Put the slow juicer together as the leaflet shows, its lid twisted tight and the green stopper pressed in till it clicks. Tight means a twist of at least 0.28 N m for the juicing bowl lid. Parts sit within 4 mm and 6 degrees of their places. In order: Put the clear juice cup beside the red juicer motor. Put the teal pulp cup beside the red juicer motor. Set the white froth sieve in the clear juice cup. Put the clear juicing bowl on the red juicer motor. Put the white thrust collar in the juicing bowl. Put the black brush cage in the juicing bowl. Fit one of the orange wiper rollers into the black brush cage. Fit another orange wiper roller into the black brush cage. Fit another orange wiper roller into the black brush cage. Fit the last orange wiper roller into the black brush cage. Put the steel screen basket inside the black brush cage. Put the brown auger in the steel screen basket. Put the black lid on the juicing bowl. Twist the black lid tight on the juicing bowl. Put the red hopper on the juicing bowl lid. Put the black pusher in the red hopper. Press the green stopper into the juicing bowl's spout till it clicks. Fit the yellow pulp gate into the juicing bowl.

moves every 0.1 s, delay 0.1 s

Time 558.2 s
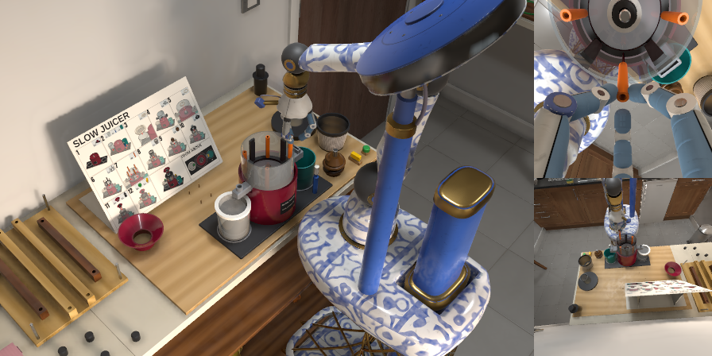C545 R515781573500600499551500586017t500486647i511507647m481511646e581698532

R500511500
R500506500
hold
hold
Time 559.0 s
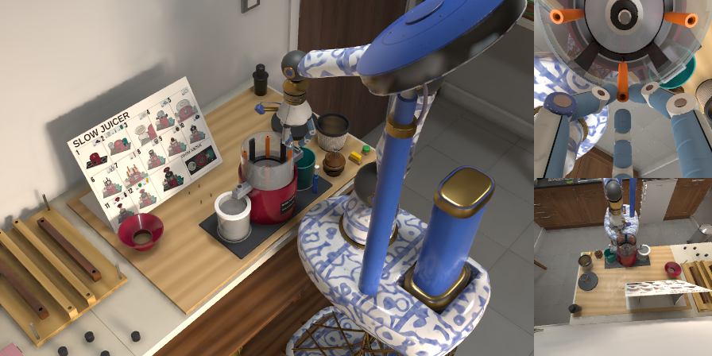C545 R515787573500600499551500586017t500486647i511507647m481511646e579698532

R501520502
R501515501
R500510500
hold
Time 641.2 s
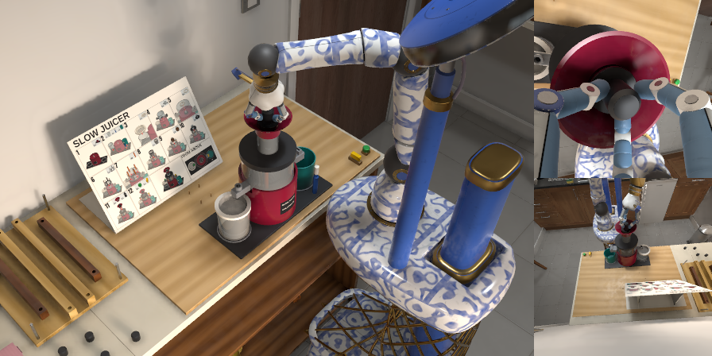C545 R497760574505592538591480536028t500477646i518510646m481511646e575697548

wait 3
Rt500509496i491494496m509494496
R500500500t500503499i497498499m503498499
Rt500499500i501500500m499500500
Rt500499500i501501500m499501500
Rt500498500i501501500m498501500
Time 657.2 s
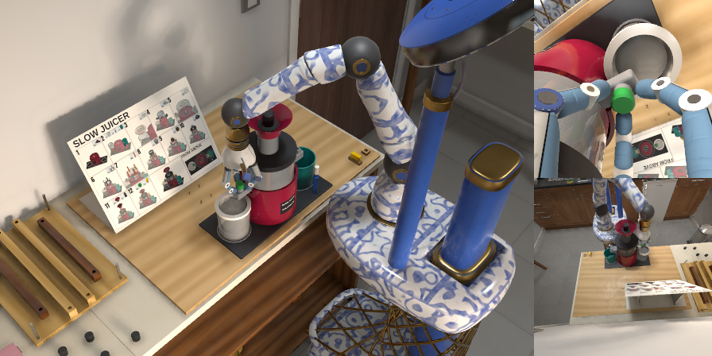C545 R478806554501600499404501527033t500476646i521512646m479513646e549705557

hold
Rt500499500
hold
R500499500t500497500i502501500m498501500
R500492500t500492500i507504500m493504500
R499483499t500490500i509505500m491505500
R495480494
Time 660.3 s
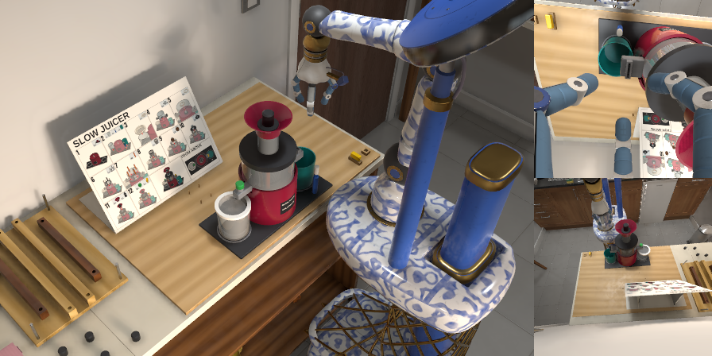C545 R531769591500600499407500463055t500464646i531518646m469518647e594697541

R528545522501491499500
R527544521501491500500
R528544521501491500500
R528544522501491500500
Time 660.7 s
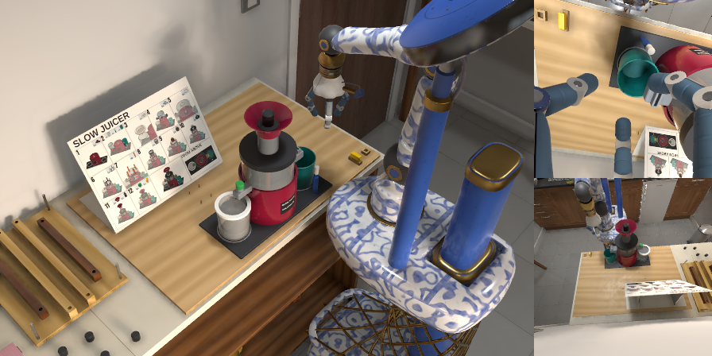C545 R543788600500600499413500451055t500464646i531518646m469518647e592697544

R528545523501491500500
R528545522501491500500
R528544522501491499500
R528544522501491499500
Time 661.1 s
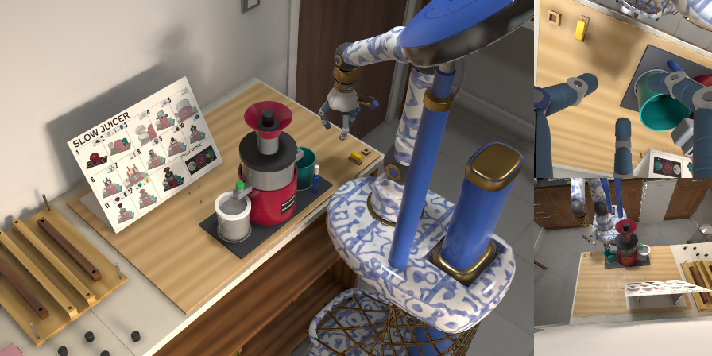C545 R555807609500600499420499439055t500464646i531518646m469518647e585697553

R527544522501491500500
R528545522501491500500
R527543522501491500500
R522535518501493499500
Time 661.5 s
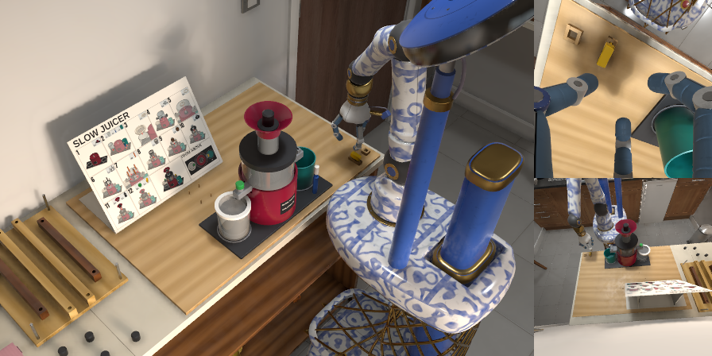C545 R567826617500600499429499429055t500464646i531518646m469518647e575700570

R516525513501495499500
R508513507
hold
R500500500501500500500
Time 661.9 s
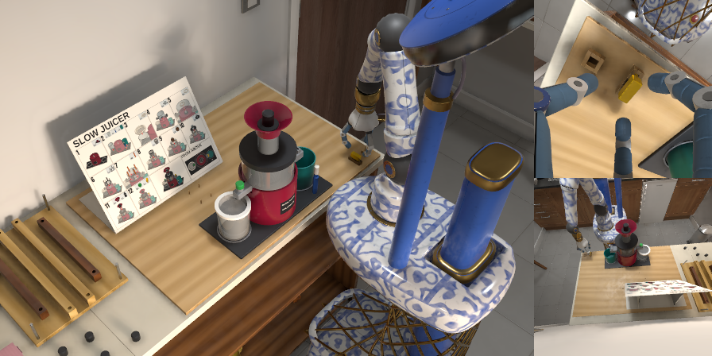C545 R572835622501600499434500425055t500464646i531518646m469518647e573703578

R500500500
hold
R500501500
R499506501
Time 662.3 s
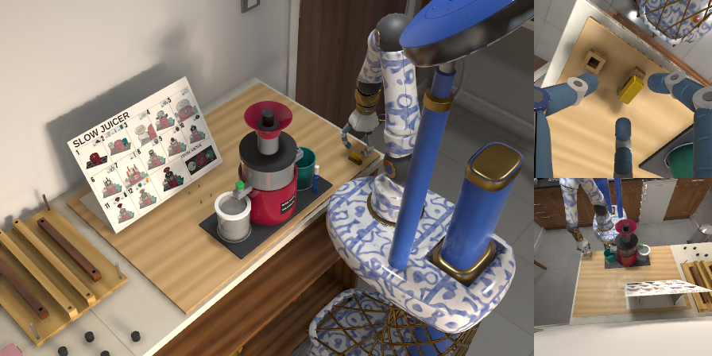C545 R572835622501600500434501425055t500464646i531518646m469518647e573703578

R498512502500500501500
R498517502
R499518501
R500512500
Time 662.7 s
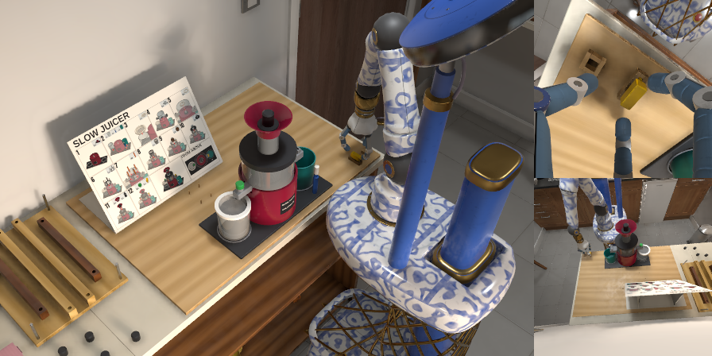C545 R572840623500600500434500425055t500464646i531518646m469518647e571706585

hold
hold
hold
R500500500i496498500m504497500
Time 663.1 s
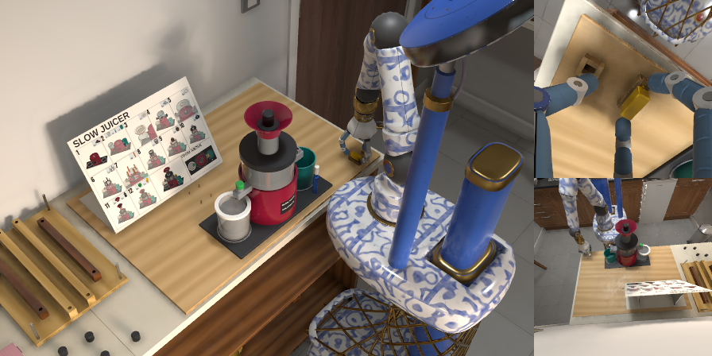C545 R572842623500600500434500425055t500464646i531518646m469518647e571707586

Ri497498501m503498501
Ri497498501m504498501
Ri496498500m504498500
Ri495498500m505497499
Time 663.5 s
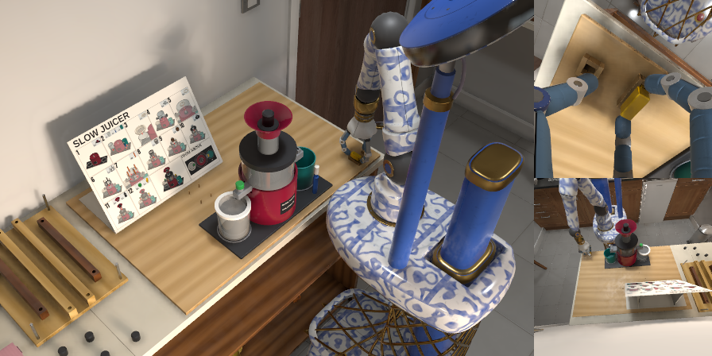C545 R572842623500600500434500425049t500464646i527515647m474516647e571707586

Ri495497500m505497499
Ri496498500
Ri495497499m504498500
Ri494497498m505498499
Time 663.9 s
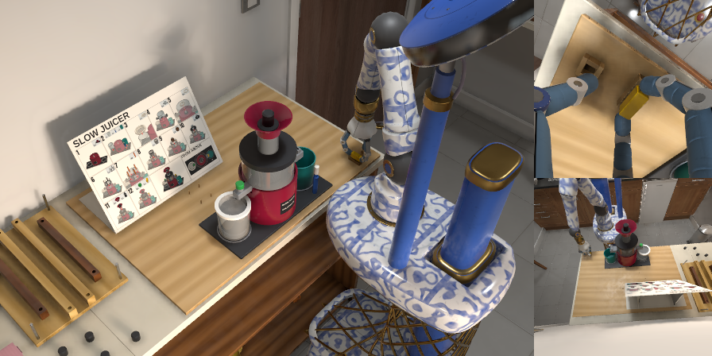C545 R572842623500600500434500425044t500464646i524513647m476513647e571707586

Ri493497498
Ri492498497m507498498
Ri491499497m508499498
R500498500
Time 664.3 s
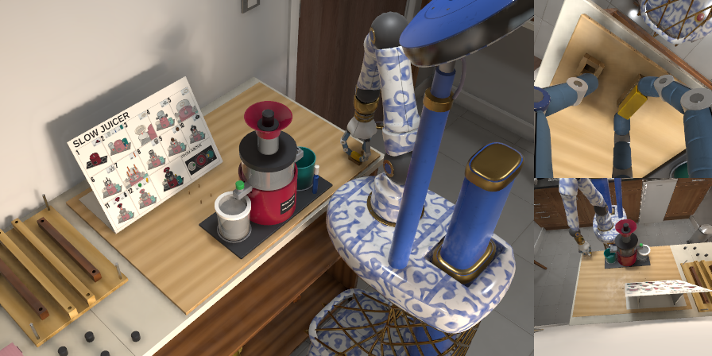C545 R572842622500600500434500425042t500464646i523512647m477512647e571707586

R500489500
R499478499
R492467496
R483460492499500499500
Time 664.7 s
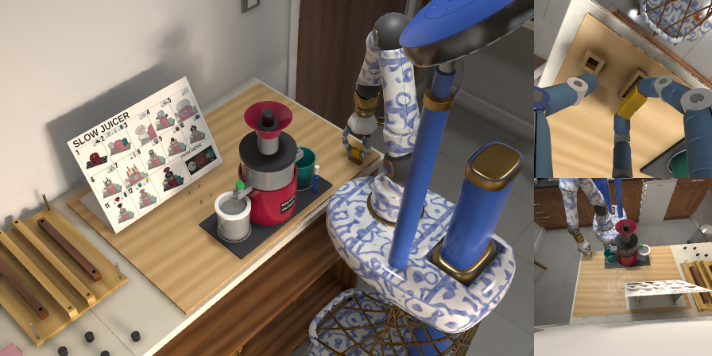C545 R570834622500600500434500425042t500464646i522512647m477512647e573703578

R472461486
R463465481498500498500
R458467478497500498500
R456467478497500498500
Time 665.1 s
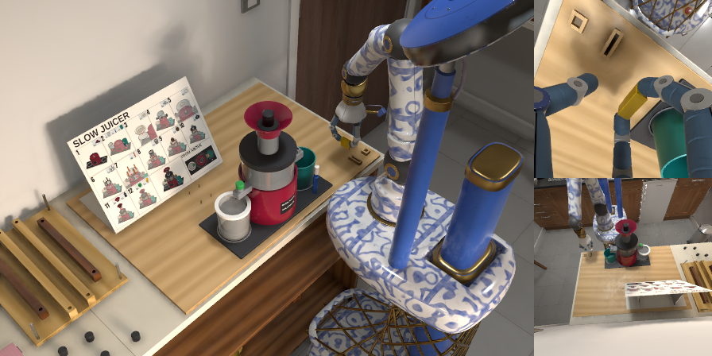C545 R556818615502600499434501425042t500464646i522512647m477512647e576698563

R457468478497500498500
R457468478497500498500
R456468477497500499500
R456468477497500499500
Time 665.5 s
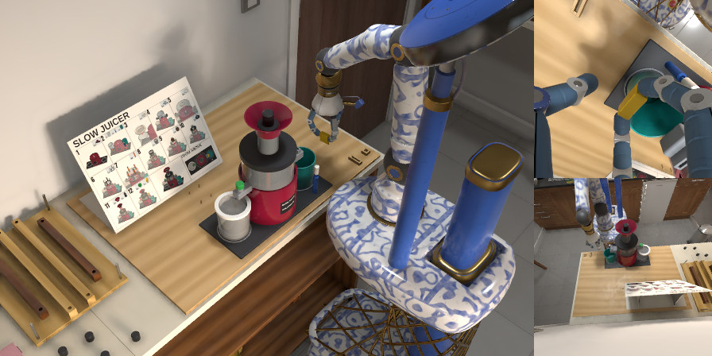C545 R538805606506600496434500425042t500464646i522512647m477512647e578697557

R458469479497500499500
R461472481497501499500
R468481484497501499500
R476493487498500499500
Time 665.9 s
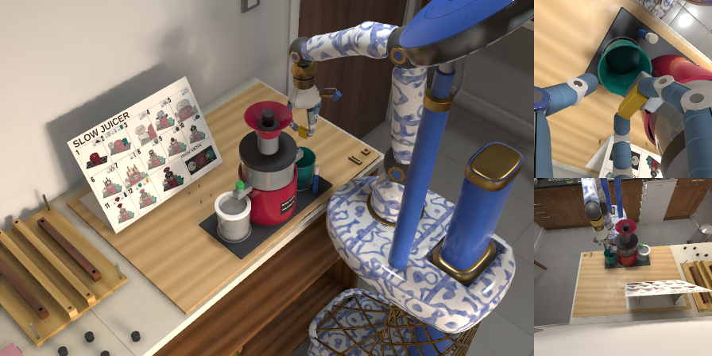C545 R522793598508599493433500426042t500464646i522512647m477512647e575698556

R485505493
R493513497
R498511499
hold
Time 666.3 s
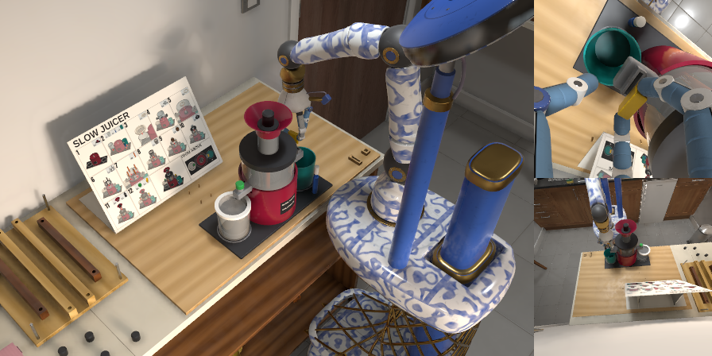C545 R518797597508599492433499426042t500464646i522512647m477512647e571698558

hold
R500500500
R500501499501500500500
R501502496505501499500
R502503493510501498500
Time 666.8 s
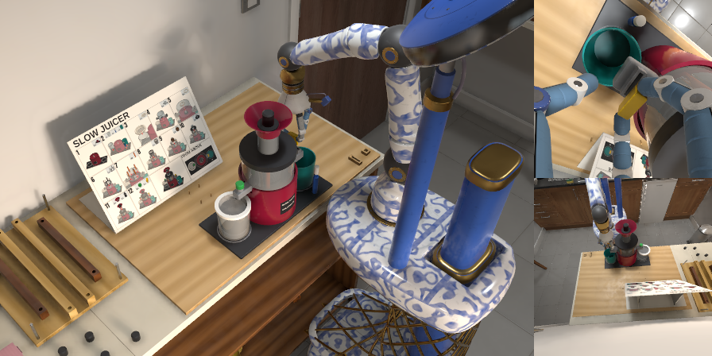C545 R518797596508599493433500426042t500464646i522512647m477512647e572698557

R502502495508501499500
hold
hold
hold
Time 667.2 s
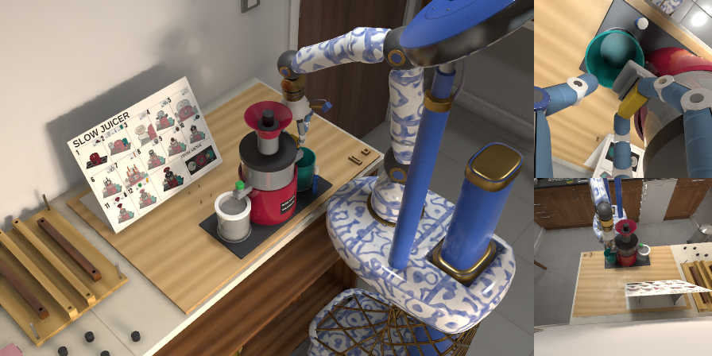C545 R519798595510600502432508427042t500464646i522512647m477512647e573698555

R500501499
R500503499
R500504500
R500503500500500499500
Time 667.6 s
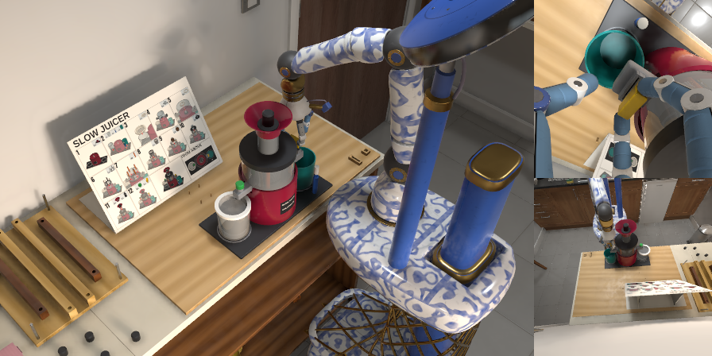C545 R519799595509600502432508427042t500464646i522512647m477512647e573698555

R501502500
hold
hold
hold
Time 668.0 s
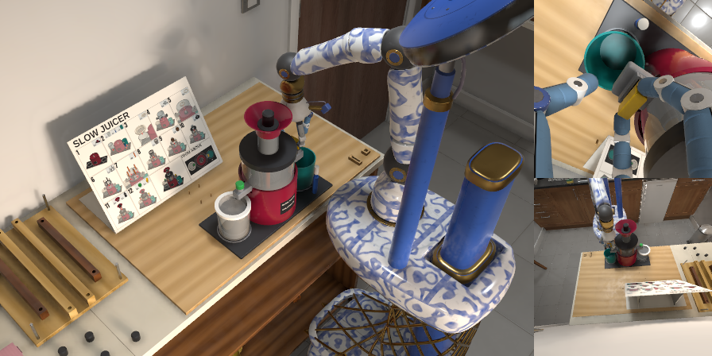C545 R519800595510599502432508427042t500464646i522512647m477512647e573698556

R498500501
R498500502500499500500
R499502501502499502500
R501503499505500505500
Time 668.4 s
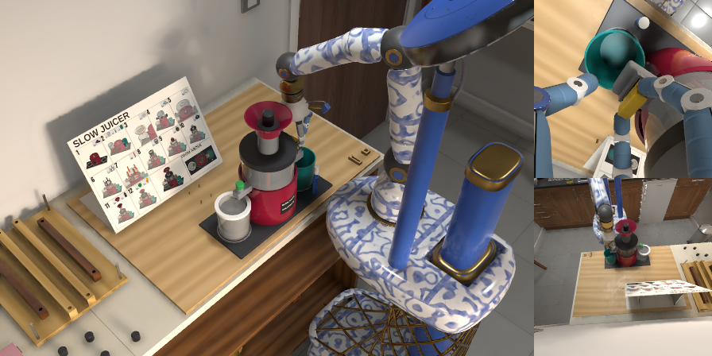C545 R518800595510599502433508426042t500464646i522512647m477512647e573698556

R503503497506500506500
R503504498505500505500
R501505499503500503500
R500505500
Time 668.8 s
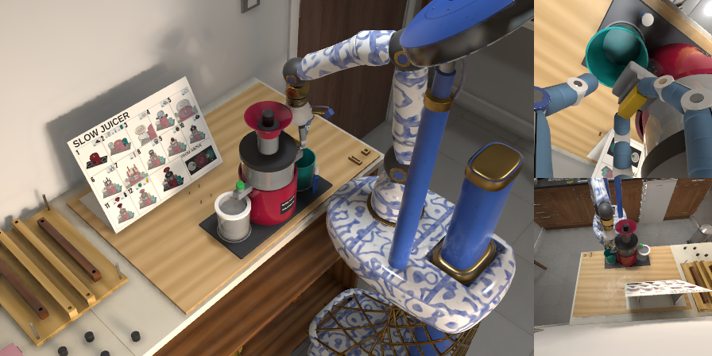C545 R519802595503600509432509427042t500464646i522512647m477512647e577697553

R500503500
hold
hold
Ri503502500m496502500
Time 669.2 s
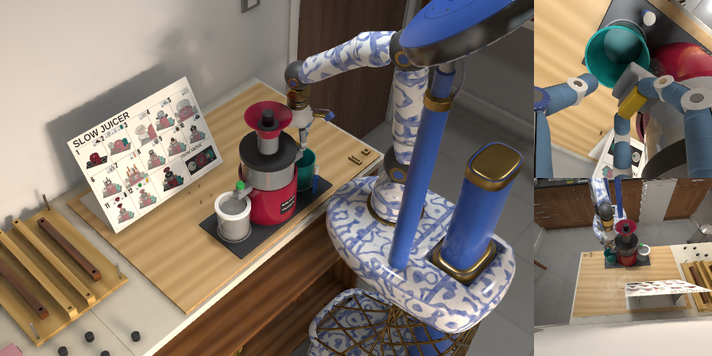C545 R519803595503599510432509427042t500464646i522512647m477512647e577697553

Ri503502499m497502499
Rm497502499
Ri504502500m496502500
R500500500i505503501m495503500
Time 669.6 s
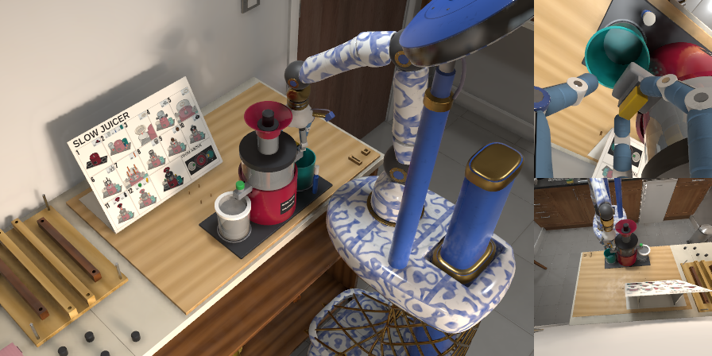C545 R519803595503599510432509427047t500464646i525514646m474514647e577697553

Ri505504501m496503500
hold
hold
R500500500
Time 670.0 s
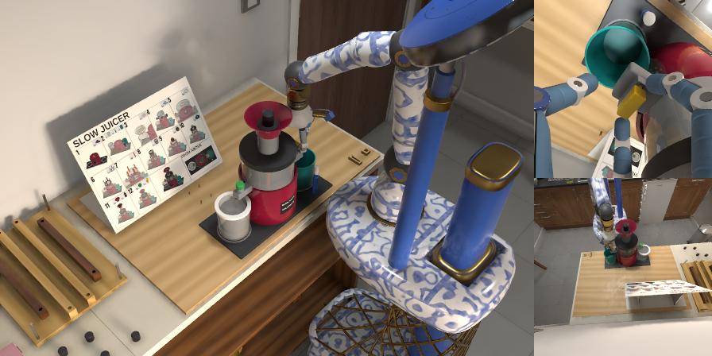C545 R519803595503599510432509427054t500464646i530517647m469517647e577697553

Ri501500500
hold
hold
hold
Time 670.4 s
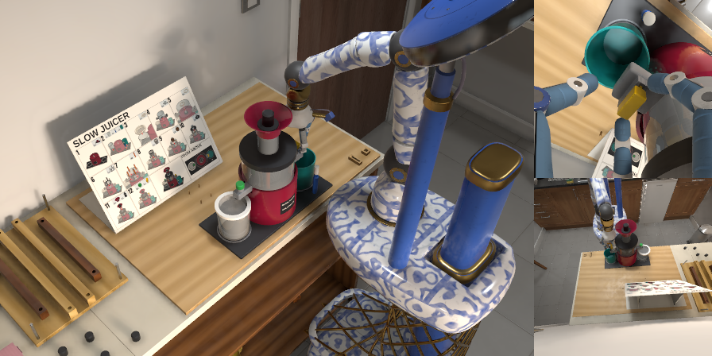C545 R519803595503599510432509427055t500464646i531518647m469517647e576697553

hold
hold
hold
hold
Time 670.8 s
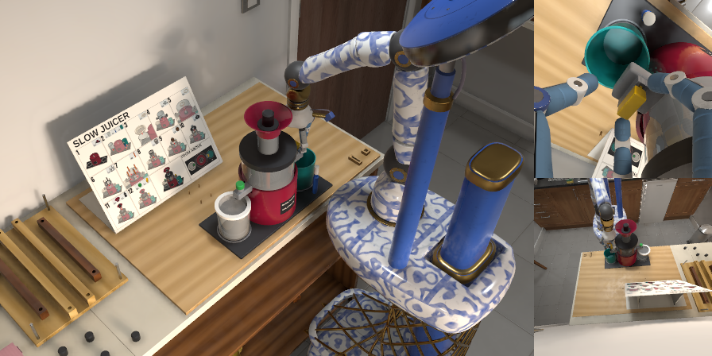C545 R519803595503599510432509427055t500464646i531518647m469517647e576697553

hold
hold
R500491500t500494500i505503500m495503500
R501483501t500490500i509505500m492505500
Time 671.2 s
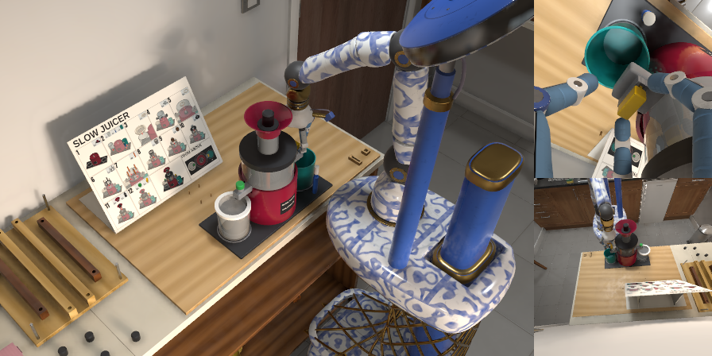C545 R519803595503599510432509427055t500464646i531518647m469517647e577697553

R506481506
R512482512i505503500
R520479521
R526474527m499501500
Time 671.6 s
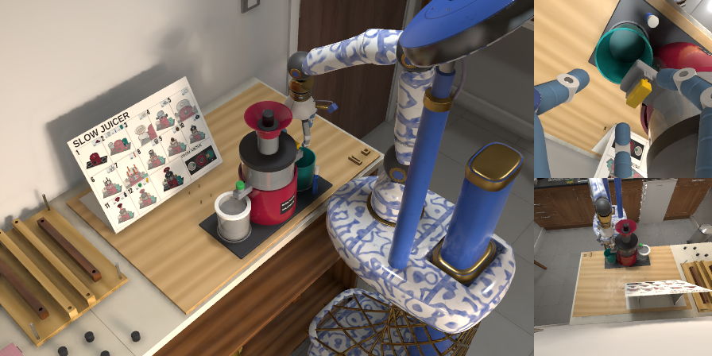C545 R522794598502600510432509427074t500455646i539522647m462522647e583697551

R526466526
R522458523
R520454521
R518455519
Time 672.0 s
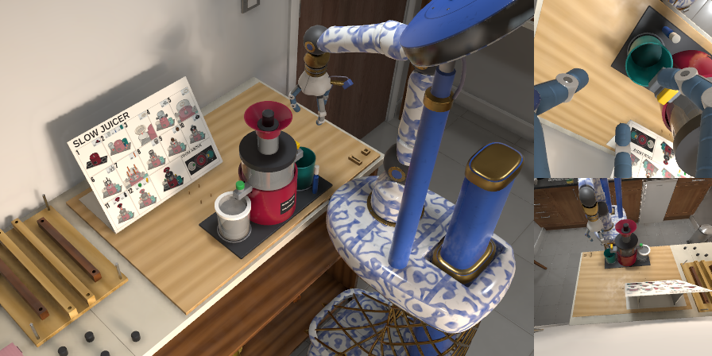C545 R533779608502600509432508427074t500455646i539523647m461522647e589696547

R514464515
R509476510
R505488505
hold
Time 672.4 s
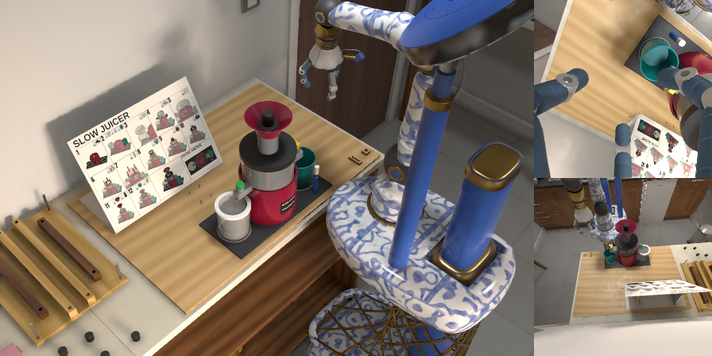C545 R538766614502600510432509427074t500455646i539523647m461522647e591697547

hold
R499500500
hold
hold
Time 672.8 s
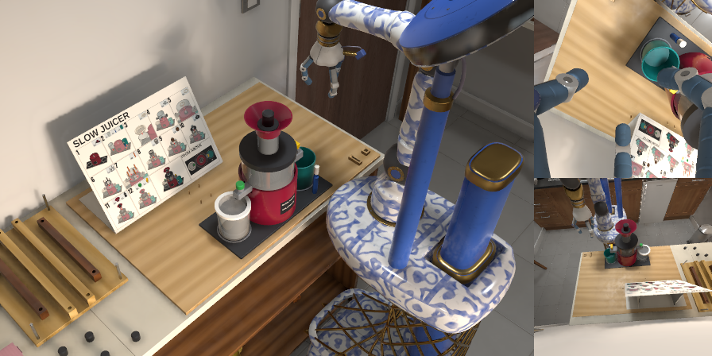C545 R539765614503600510432509427074t500455646i539523647m461522647e591697547

hold
hold
hold
hold
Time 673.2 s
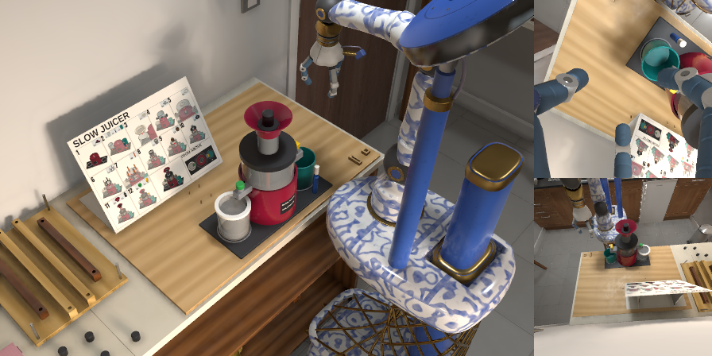C545 R539765614503599510432509427074t500455646i539523647m461522647e591697547

hold
hold
hold
hold
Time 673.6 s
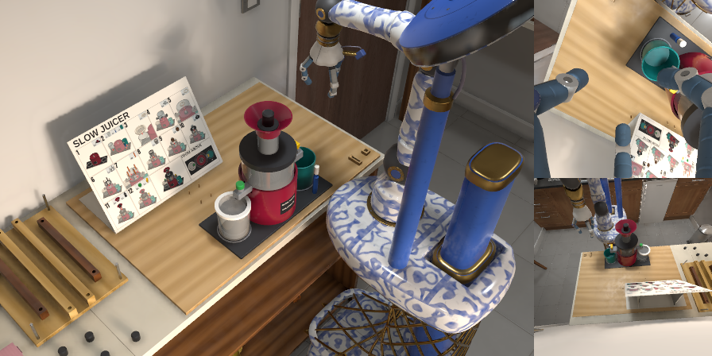C545 R539765614503599510432509427074t500455646i539523647m461522647e591697547

done
